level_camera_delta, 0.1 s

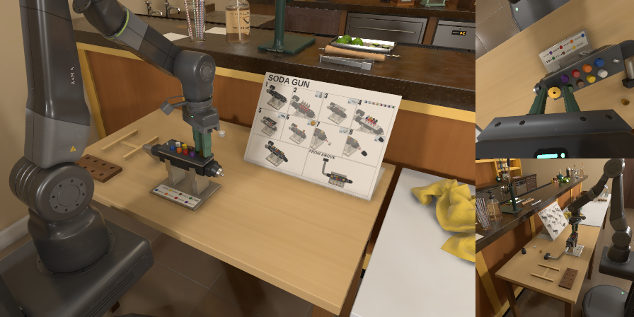R -104 483 809, 0 100 0, -60 0 80, 32. Base. Camera 1416, -1 54 84, 100 2 0

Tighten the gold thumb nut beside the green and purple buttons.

R501501499500500500468 B500500500
